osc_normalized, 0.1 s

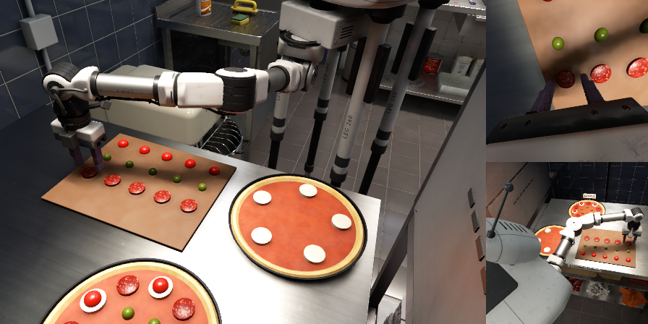R 861 -115 43, 0 0 -100, -52 86 0, 51. Base. Camera 1020 640 614, -52 -58 -63, -76 64 4

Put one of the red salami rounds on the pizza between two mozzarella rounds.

[0.000, 0.000, 0.000, 0.000, 0.000, 0.000, 0.06, 0.000, 0.000, 0.000]
